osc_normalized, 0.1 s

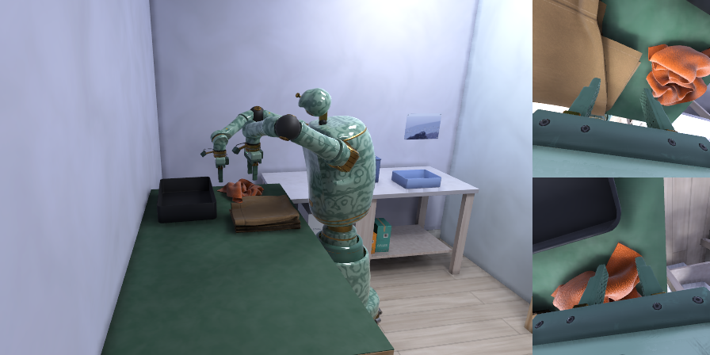R 584 -227 70, -1 0 -100, 0 -100 0, 42. L 455 39 170, -1 -13 -99, 17 -98 13, 61. Base. Camera 689 1661 677, -17 -94 -30, -98 18 1

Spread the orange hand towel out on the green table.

[-0.001, -0.001, -0.019, 0.000, 0.000, 0.000, 0.23, 0.000, 0.000, 0.000, 0.000, 0.000, 0.000, -0.10, 0.000, 0.000, 0.000]
